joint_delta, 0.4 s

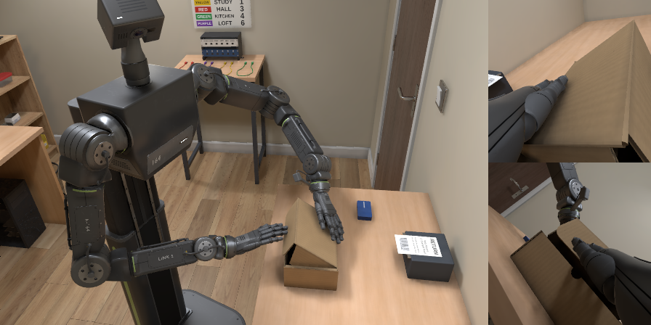R joints -4 21 -49 103 -30 -8 35, 388 55 50, 53 41 -74, 46 60 66, 24, tips 46 87 62, 22 121 81, 4 127 87, -15 121 83, -33 103 72. L joints 41 56 -70 94 90 -30 4, 484 177 71, -20 -44 -88, -91 42 0, 23, tips 46 -87 63, 24 -119 82, 5 -128 87, -15 -122 82, -33 -103 71. Torso joints 860. Base. Camera 805 -687 912, -46 71 -54, 86 51 -6

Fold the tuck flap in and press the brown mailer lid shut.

R514510485507514479505500t500500500i499500500m498501499r499500500l500500500 L503493494493504480495485t501500499i496511510m501504502r501501500l500500500 B500500500
